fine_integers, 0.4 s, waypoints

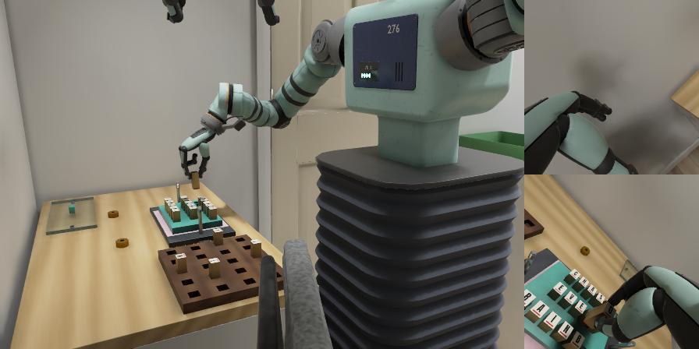R 402 -276 100, 1 0 -100, 100 -4 1, 3, tips 13 28 104, 13 52 105, 5 37 55. L 498 266 402, 0 0 -100, -100 0 0, 81, tips 13 10 103, 18 -89 104, 3 -90 105. Base. Camera 638 671 350, -39 -89 -25, -92 40 -1
40191,-27634,9973,22619,21780,121,336,1297,2808,10377,1303,5150,10490,542,3658,5503,49827,26612,40160,22201,-22213,47,8060,1269,1031,10332,1783,-8903,10426,342,-8953,10525,0,0,0

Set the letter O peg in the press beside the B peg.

38646,-30726,5700,22631,21764,21,0,1412,3899,10028,1497,3963,10094,542,3758,5303,49815,26589,40169,22213,-22218,35,8060,1269,1031,10332,1783,-8903,10426,342,-8953,10525,17,-1,-1
